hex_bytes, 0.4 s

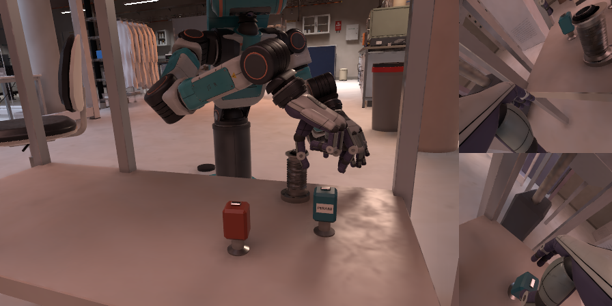R 170 194 583, 0 100 1, 94 0 -34, 51, tips 15 14 122, 24 81 123, 6 81 123, -9 31 78, -18 32 70. L 299 278 869, 0 100 0, -42 0 91, 93, tips 15 10 122, 21 -103 119, 4 -105 123, -13 -106 119, -28 -101 98. Camera 777, -1 27 96, 100 5 0

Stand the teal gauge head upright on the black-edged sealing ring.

70285C82A80E80778C723800800800800800800800800800800800800800800800808803800800800803000800800800800800800800800800800800800800800800
